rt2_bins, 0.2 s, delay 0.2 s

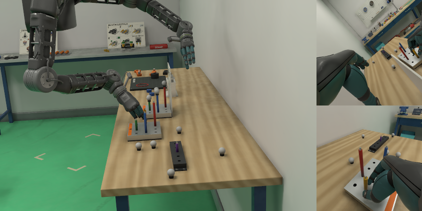R 362 -132 57, 49 19 -85, 28 -96 -5, 8, tips 15 31 124, 15 62 125, 7 45 63, -10 42 57. L 583 61 243, 7 -35 -93, 7 94 -34, 96, tips 15 12 123, 21 -106 124, 4 -106 125, -13 -107 122. Camera 398 -1870 585, 2 96 -27, 100 -3 -6

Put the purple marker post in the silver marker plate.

0 123 100 149 127 127 132 225 128 128 128 128 128 128 128 128 130 128 128 130 128 128 128 128 128 128 0 128 128 128 128 128 128 128 128 128 128 128 128
